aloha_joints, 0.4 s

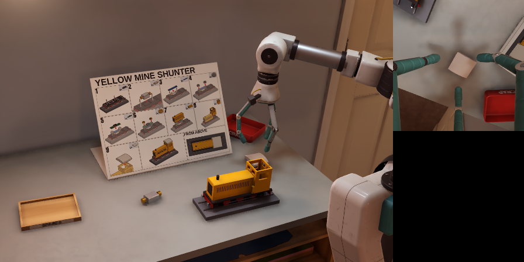R joints 105 41 -91 82 -85 95 -130, 612 -179 90, 1 1 -100, 99 -16 0, 77, tips 0 -45 199, 39 22 199, -39 22 200. Torso joints 265. Camera -419 768 878, 72 -50 -48, -54 -84 5
[1.826, 0.723, -1.580, 1.429, -1.482, 1.663, -2.274, 0.44, 0.000, -0.045, 0.199, 0.039, 0.022, 0.199, -0.039, 0.022, 0.200, 0.265]

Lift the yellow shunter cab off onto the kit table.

[1.903, 0.689, -1.540, 1.653, -1.391, 1.724, -2.004, 0.44, 0.000, -0.045, 0.200, 0.039, 0.022, 0.199, -0.039, 0.023, 0.200, 0.265]
